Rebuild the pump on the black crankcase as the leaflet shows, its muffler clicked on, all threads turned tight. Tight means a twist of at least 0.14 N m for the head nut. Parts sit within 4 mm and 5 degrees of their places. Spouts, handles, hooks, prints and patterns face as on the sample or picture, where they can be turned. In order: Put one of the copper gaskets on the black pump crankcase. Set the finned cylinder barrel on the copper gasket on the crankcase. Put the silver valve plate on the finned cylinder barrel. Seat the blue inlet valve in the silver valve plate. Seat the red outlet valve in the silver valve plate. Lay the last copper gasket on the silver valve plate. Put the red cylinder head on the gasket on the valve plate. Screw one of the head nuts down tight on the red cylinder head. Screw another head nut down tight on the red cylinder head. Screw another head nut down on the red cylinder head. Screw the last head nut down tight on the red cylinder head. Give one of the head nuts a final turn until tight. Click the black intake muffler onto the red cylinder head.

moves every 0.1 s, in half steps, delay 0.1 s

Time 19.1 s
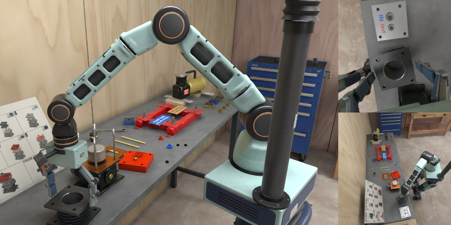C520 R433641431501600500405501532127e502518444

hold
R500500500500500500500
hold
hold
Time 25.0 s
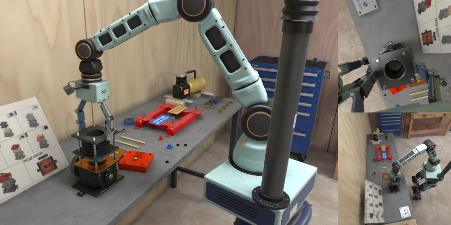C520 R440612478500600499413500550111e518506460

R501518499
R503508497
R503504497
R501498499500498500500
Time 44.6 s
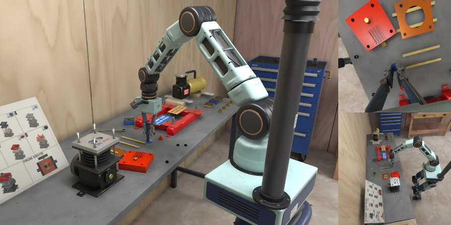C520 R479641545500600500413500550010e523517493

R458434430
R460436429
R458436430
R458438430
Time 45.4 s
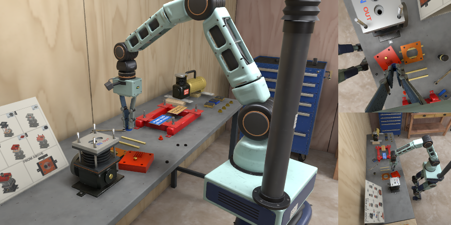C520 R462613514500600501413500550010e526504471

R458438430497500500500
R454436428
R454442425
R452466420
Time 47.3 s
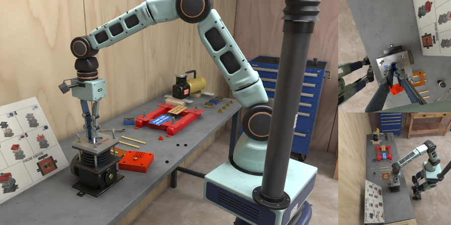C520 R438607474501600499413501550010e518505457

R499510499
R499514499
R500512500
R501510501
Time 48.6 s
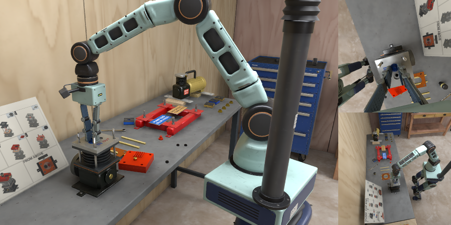C520 R438611474500600500413501550020e517506457

hold
hold
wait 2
R500478500
R503454503
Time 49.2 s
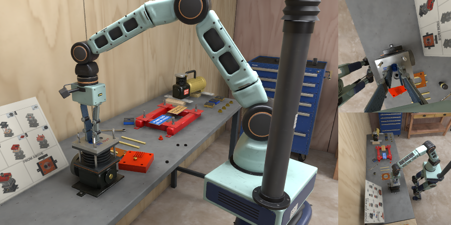C520 R438610474500600499413501550018e517506457

R512438516
R521440535500500500503
R535462563
R547490584
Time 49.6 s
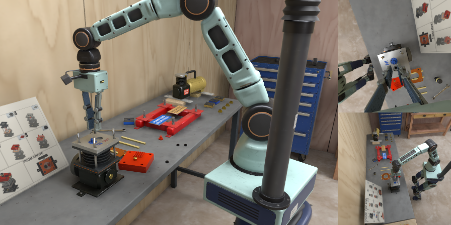C520 R440599478500600500413500550018e522503457

R553512595
R553524592
R552536588
R548544586
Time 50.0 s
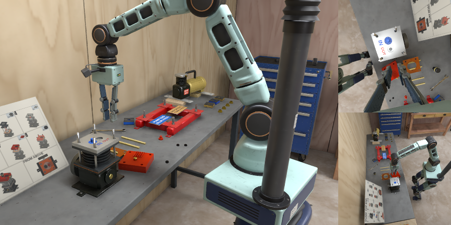C520 R451600497500600499413501550021e527501463

R548550586501500499503
R550552585e502512541
R550550585
R548548583
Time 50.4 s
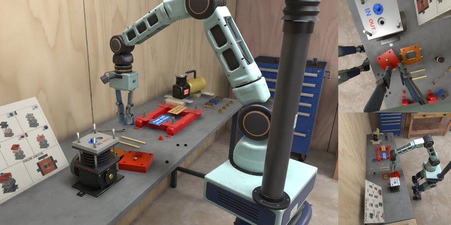C520 R461610516501600499413501550024e527503471

R548548583
R548550586
R548550586501500501503
R548550583
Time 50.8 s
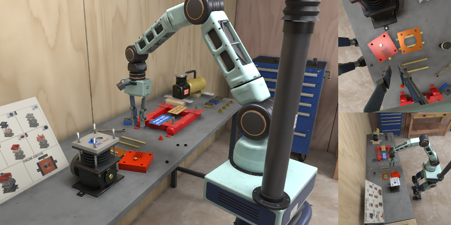C520 R472621534500600499413501550024e526508481

R550550585
R550550585
R547548584
R546546580
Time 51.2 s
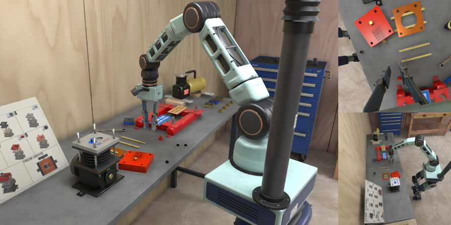C520 R482632552500600499413500550027e527515493

R540540569
R534534558501500499503
R522524539501500499503
R514516525503500500503
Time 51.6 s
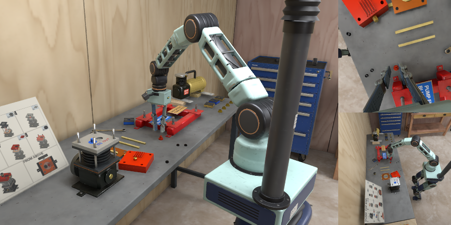C520 R491642569500600499413501550029e528525505

R508506512
hold
R500500500
hold
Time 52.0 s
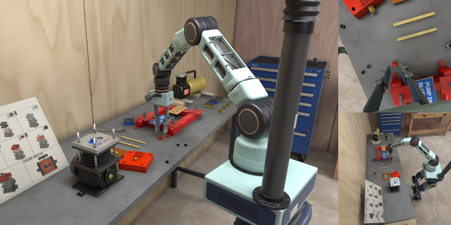C520 R493643571500600500413500550030e528525506

hold
R499512499
R497524500
R497530500
R499526499
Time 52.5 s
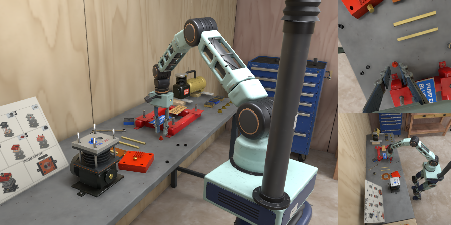C520 R493646571500600500413500550030e527526506

R500522500
R500518500
R500510500
hold
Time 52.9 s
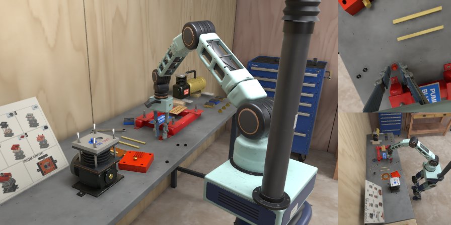C520 R492651571500600500413500550030e526529508

R500500500
R500500500500500500477
hold
hold
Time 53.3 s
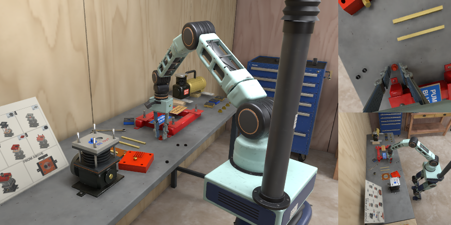C520 R492651571500600500413500550026e526529508

hold
hold
hold
hold
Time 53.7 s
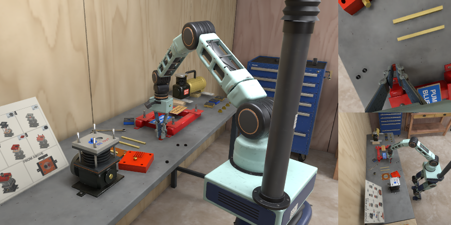C520 R492651571500600500413500550011e526529508

R500500500500500500490
hold
hold
hold
hold
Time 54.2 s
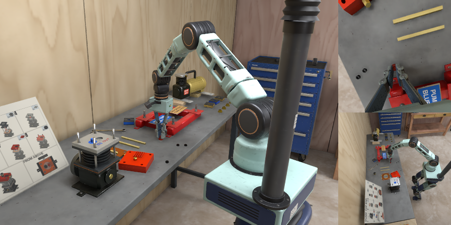C520 R492651571500600500413500550010e526529508

R497480497
R493458490
R481446464
R466448439
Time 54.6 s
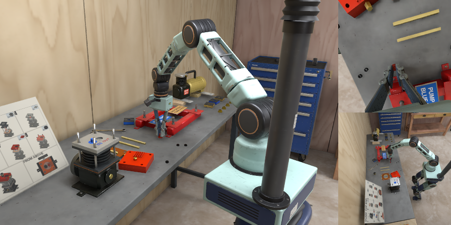C520 R492647570500600500413500550010e527526506

R456448424499500499500
R454448420
R454450420e500460449
R453448418
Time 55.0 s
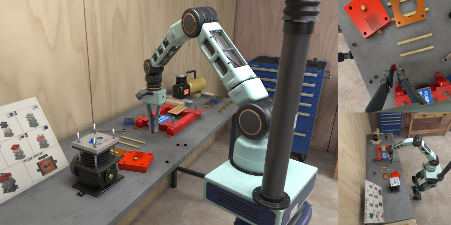C520 R484635555500600500413500550010e525517494

R453448418
R454450420
R453450421
R453450421
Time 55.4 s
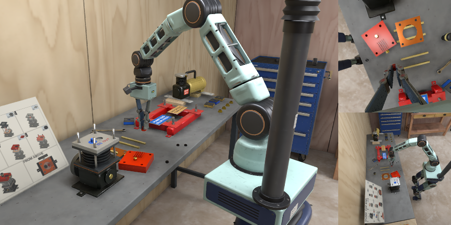C520 R474624538500600500413500550010e526509483

R456450421
R454448420
R453448418
R454450420
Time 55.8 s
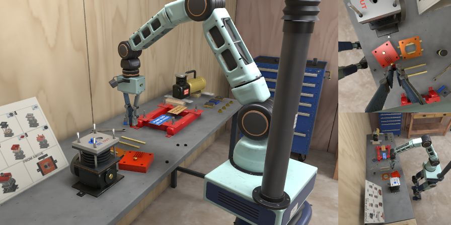C520 R463612518501600500413500550010e527503470

R453450421
R454450420
R453452418
R452460417
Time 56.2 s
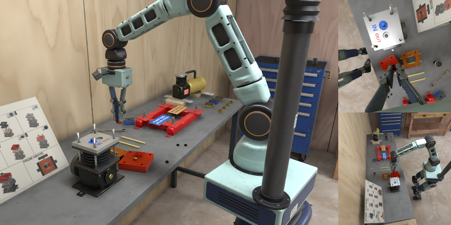C520 R453601501501600500413500550010e527501463

R449478417
R453502421
R467530443
R484548471499500501500
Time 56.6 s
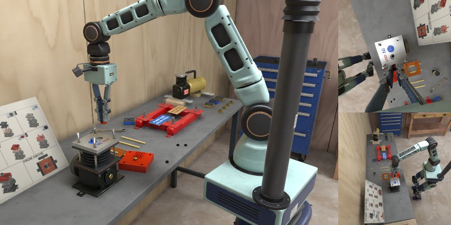C520 R443598483501600500413501550010e523503459

R496546493
R500532500
R500514500
R500504500
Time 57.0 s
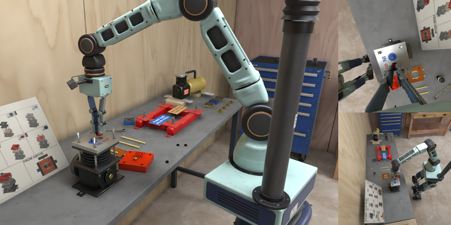C520 R442606481501600500413501550010e521504459

hold
hold
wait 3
R500506500
R499512501
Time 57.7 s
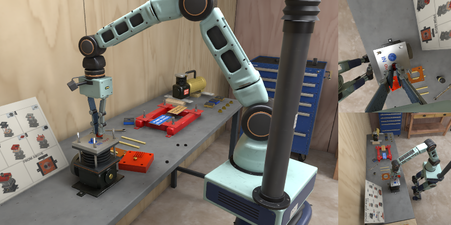C520 R442607481500600500413501550010e521504459

R499514501
R500512500
R500510500
R500510500
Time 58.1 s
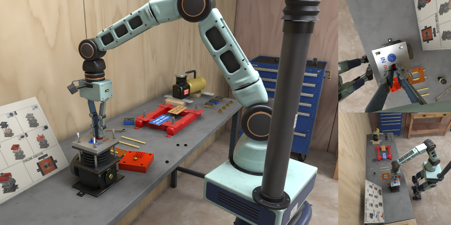C520 R442609482501600500413501550010e520504459

hold
R500502500
hold
hold
R500500500500500500510
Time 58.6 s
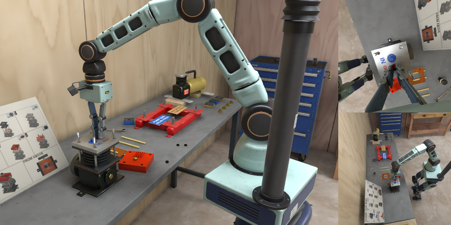C520 R442610482501600500413501550010e519505459

R500500500500500500508
hold
hold
hold
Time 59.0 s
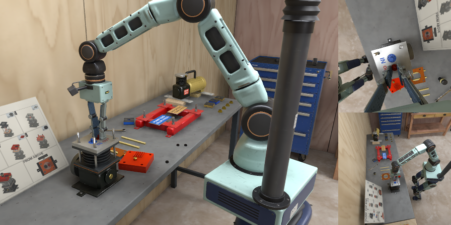C520 R442611482501600500413501550018e519505459

hold
R500476500
R501452501500500500505
R501438513500492500500
R499442525500484500515
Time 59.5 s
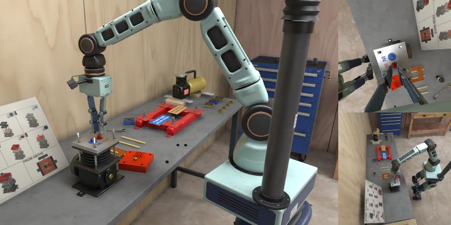C520 R442604482500600500413501549020e521504459

R498464542500474500500
R499488552500464500513
R498500561499460499500
R497502559500462500514
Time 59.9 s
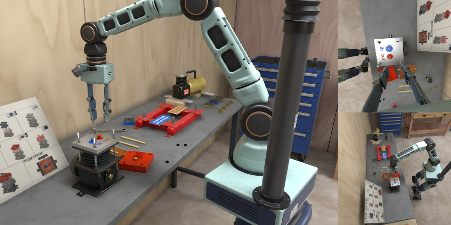C520 R442597491500600500404500529044e522504462

R498508558500462500500
R499514552500460500513
R498524548500462500500
R498536542501462501513
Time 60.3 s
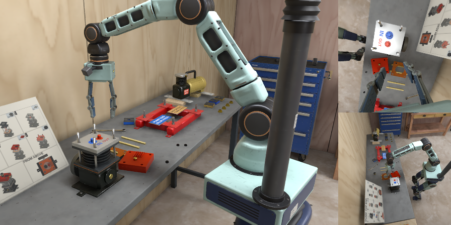C520 R441599503501600499400501500063e520507469

R498544537503462500500
R500546535501460499514
R498546534500460500500
R498548537500462500513
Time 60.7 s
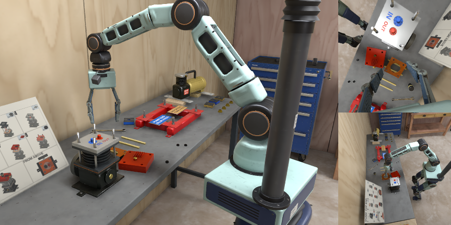C520 R441609511501600500404501471083e517511475

R498546537501462501500e494524538
R498548537501462501513e495524537
R500546535501462501500
R498546534500462500514
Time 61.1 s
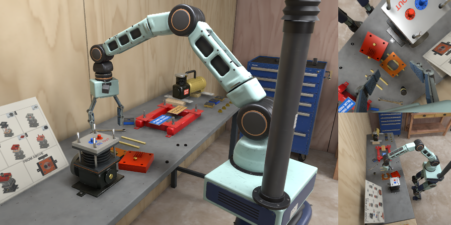C520 R441619519500600500416500445103e515517483

R498548534500462500500
R500550533500462500514
R499552525500462500500
R499554523501464501508
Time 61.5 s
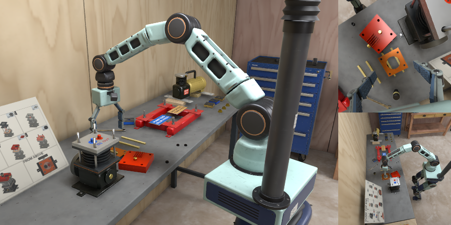C520 R440629526501600499436500424122e512523489

R498560515501472501500
R501564510501480501500
R500552503
R500534500500498500500
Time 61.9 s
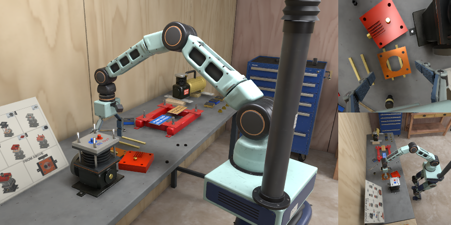C520 R440644529500600500451500413126e510531495

R500516500
hold
hold
hold
hold
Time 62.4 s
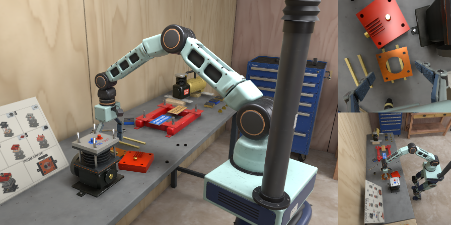C520 R440646529500600500451500413126e509532495

R500514500
R499528499500502500500
R499534499
R500530500
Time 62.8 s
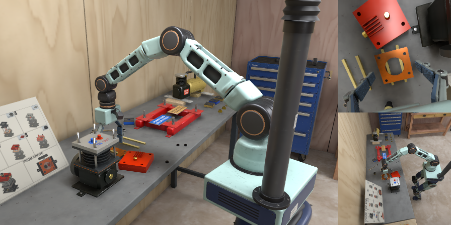C520 R440650529500600500450500413126e508534496

R500524500
R500520500
hold
R500502500
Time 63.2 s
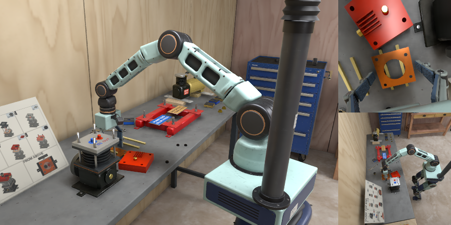C520 R440654529500600500450500413126e507536496

R500500500500500500479
R500500500
hold
hold
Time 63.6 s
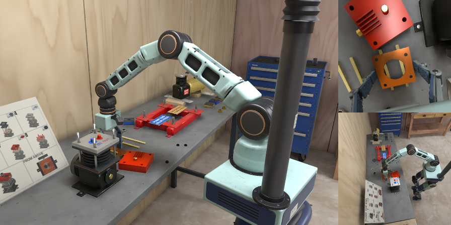C520 R440654529500600500450500413111e507537496

hold
hold
hold
R500500500500500500490
hold
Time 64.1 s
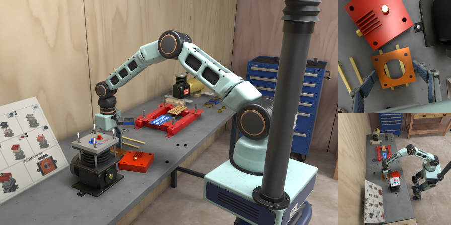C520 R440654529500600500450500413111e507537496

hold
hold
hold
R500478500
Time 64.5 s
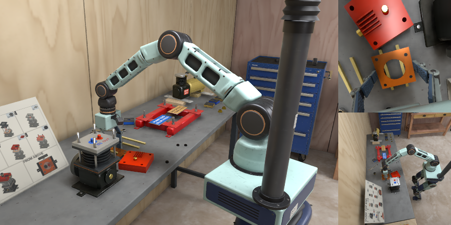C520 R440654529500600500450500413110e507537496

R500454497
R500426492
R501410483
R500398476
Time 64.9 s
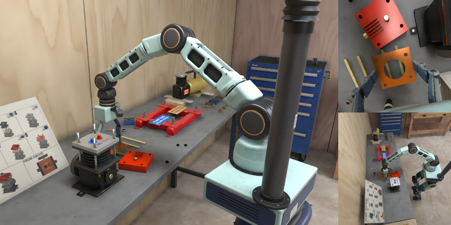C520 R440643528500600500450500413110e509532495

R499396472
R499398469
R500398467
R499398463
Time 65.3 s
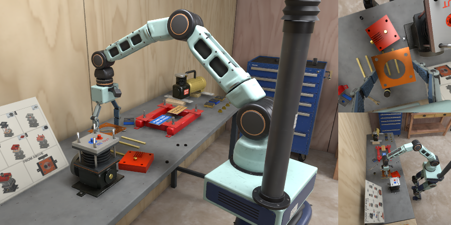C520 R440618521500600500450500413110e516518486

R499406457499500499500
R499426442
R498450426
R497476411
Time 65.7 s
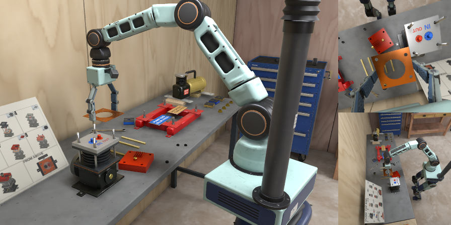C520 R440603511500600500450500413110e519512481

R496492404
R497500411
R498502429
R500504452
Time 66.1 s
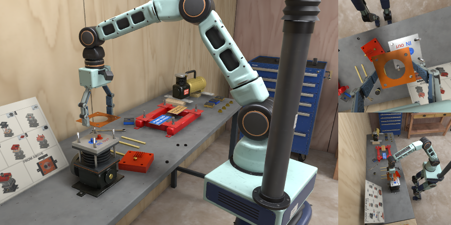C520 R439601492501600500450500413110e521507472

R500504467
R501502483
hold
hold
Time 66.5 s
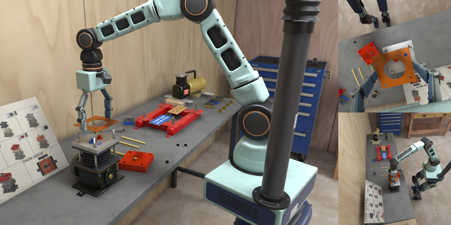C520 R439602486501600500450500413110e522506469

hold
hold
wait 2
R500502482
R500506465e503498494
